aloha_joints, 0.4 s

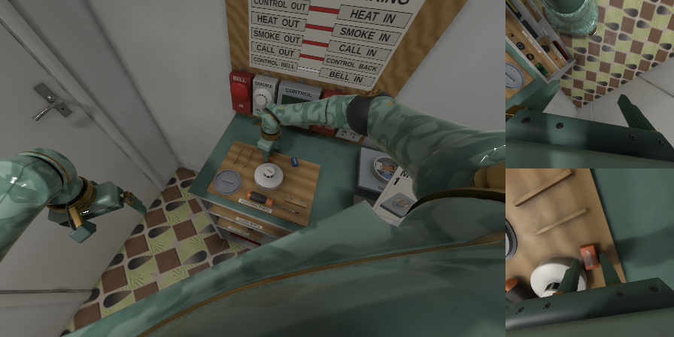R joints 66 31 -99 60 -119 71 -23, 501 -268 883, -2 0 -100, 60 -80 -1, 36. L joints 35 44 -42 121 111 -140 109, 359 231 1050, 0 0 -100, 0 100 0, 110. Torso joints 489. Base. Camera 91 -27 1512, 50 -21 -84, -38 -92 0
[0.603, 0.766, -0.737, 2.120, 1.936, -2.441, 1.899, 1.00, 1.148, 0.546, -1.729, 1.051, -2.073, 1.239, -0.406, 0.33, 0.489, 0.000, 0.000, 0.000]

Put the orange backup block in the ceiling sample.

[0.603, 0.766, -0.737, 2.120, 1.936, -2.440, 1.899, 1.00, 1.123, 0.521, -1.724, 1.000, -2.067, 1.212, -0.419, 0.33, 0.489, 0.000, 0.000, 0.000]
